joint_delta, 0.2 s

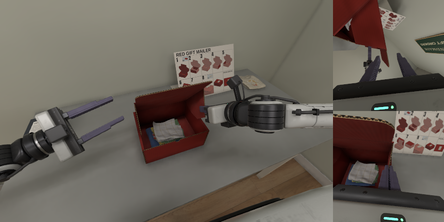R joints 83 77 -100 142 26 -64 83, 471 -270 207, 76 3 -65, 0 -100 -4, 2. L joints 103 58 -136 118 -113 -34 153, 464 52 298, 38 -92 0, 73 30 61, 56. Torso joints 396. Base. Head -16 46. Camera 147 -22 586, 67 -19 -72, -28 -96 0

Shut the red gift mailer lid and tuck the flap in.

R500501500499501503500498 L519476494463391462578502 B500500500
